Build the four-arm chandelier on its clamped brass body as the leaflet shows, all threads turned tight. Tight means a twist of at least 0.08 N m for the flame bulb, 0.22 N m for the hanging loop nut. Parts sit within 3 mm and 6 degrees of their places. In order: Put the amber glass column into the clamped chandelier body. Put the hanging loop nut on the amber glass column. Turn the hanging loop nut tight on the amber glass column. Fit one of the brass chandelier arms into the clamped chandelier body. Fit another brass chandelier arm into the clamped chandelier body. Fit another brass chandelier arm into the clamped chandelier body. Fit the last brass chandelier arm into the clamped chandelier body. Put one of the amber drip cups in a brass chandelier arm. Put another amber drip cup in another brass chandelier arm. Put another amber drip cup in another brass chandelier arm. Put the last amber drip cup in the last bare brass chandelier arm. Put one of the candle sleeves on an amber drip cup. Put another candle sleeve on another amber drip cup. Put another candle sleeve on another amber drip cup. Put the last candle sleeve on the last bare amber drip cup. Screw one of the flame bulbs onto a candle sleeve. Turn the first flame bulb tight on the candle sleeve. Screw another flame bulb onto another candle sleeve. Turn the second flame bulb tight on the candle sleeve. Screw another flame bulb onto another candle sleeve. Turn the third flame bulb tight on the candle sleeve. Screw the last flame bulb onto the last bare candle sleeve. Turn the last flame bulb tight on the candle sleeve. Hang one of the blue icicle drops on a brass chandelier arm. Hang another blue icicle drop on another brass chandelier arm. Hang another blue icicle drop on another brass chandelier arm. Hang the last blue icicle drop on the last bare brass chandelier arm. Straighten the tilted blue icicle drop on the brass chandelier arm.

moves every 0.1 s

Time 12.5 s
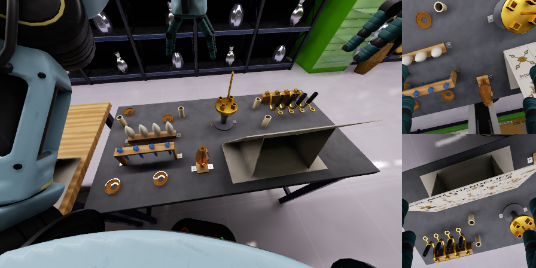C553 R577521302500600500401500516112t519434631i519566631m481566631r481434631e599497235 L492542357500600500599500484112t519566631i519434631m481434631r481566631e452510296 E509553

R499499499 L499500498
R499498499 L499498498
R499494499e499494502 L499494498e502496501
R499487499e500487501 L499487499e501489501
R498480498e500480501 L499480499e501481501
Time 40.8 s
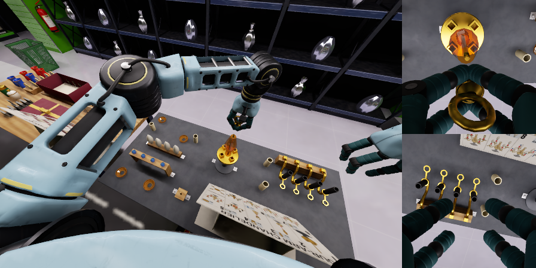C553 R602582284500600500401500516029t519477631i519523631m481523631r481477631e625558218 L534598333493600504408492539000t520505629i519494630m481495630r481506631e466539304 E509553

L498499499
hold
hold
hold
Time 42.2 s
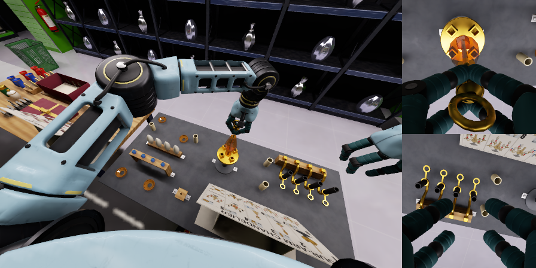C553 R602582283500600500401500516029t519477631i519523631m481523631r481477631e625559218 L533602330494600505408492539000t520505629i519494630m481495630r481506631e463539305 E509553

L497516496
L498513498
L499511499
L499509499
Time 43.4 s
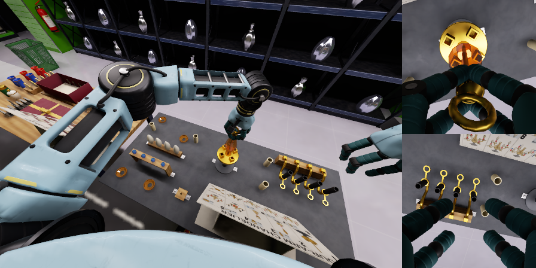C553 R602582284500600500401500516029t519477631i519523631m481523631r481477631e625558218 L533608329495600506428492569000t520505629i519494630m481495630r481506631e462542306 E509553

L498502499500565500500
L498502500500567500500
L498502500500568500500
L498502500500568500500
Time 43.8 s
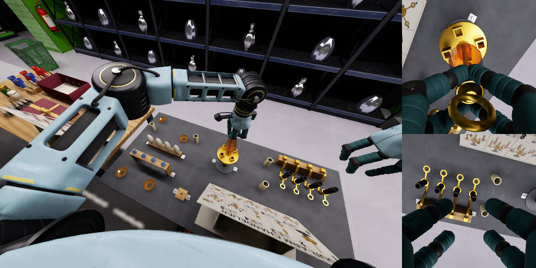C553 R602582284500600500401500516029t519477631i519523631m481523631r481477631e625558218 L533608329502600508502492600000t520505629i519494630m481495630r481506631e458543308 E509553

L498502500500568500500
L498502501500568500500
L498502501501568500500
L498502501501568500500
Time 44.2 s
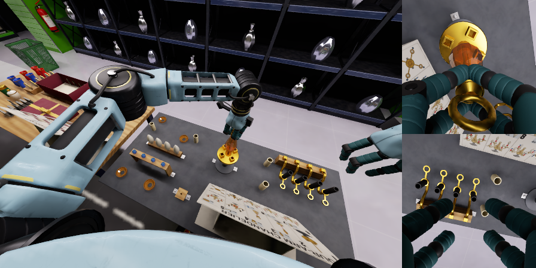C553 R602582284500600500401500516029t519477631i519523631m481523631r481477631e625559218 L533608329507600504576492565000t519505629i519494630m481495630r481506631e455545309 E509553

L498502501500568500500
L499502501500568500500
L499502501500568500500
L499502501500568500500
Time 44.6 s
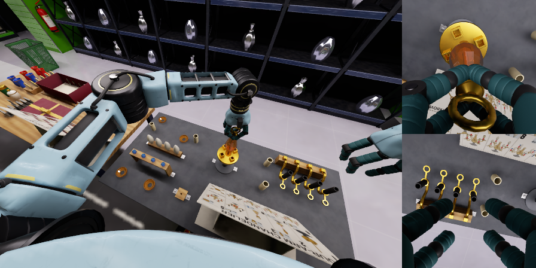C553 R602582284500600500401500516029t519477631i519523631m481523631r481477631e625558218 L533608329507600498599493488000t519505629i519494630m481495630r481506631e455547309 E509553

L499502501500568500500
L500502501500569499500
L500501501500569499500
L500501500500568499500
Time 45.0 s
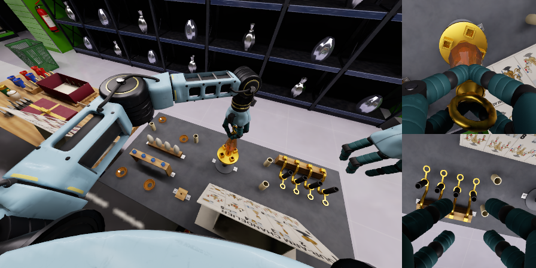C553 R602582284500600500401500516029t519477631i519523631m481523631r481477631e625559218 L533608330503600493556492418000t519505629i519494630m481495630r481506631e458549308 E509553

L500501500500568500500
L500501500500568500500
L500501499500568500500
L500501499500568499500
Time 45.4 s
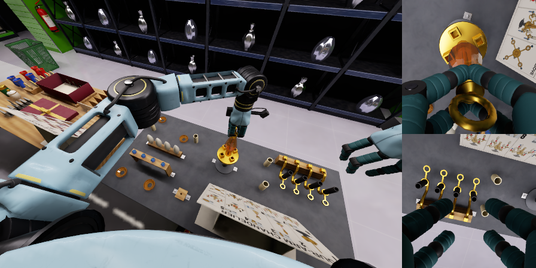C553 R602582284500600500401500516029t519477631i519523631m481523631r481477631e625559218 L533608330497600493477492403000t519505629i519494630m481495630r481506631e462550306 E509553

L500501499500568499500
L500501499500566500500
L499501499500557500500
L499501499500544500500
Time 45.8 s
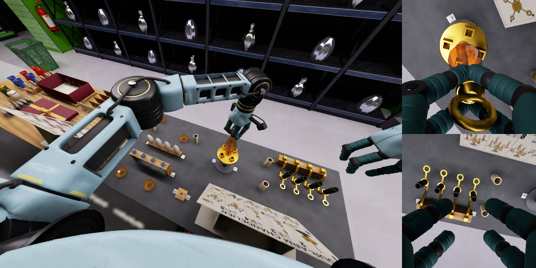C553 R602582284500600500401500516029t519477631i519523631m481523631r481477631e625559218 L533608330493600497416492446000t519505629i519494630m481495630r481506631e464549306 E509553

L499501499500526500500
L499501499500512500500
hold
hold
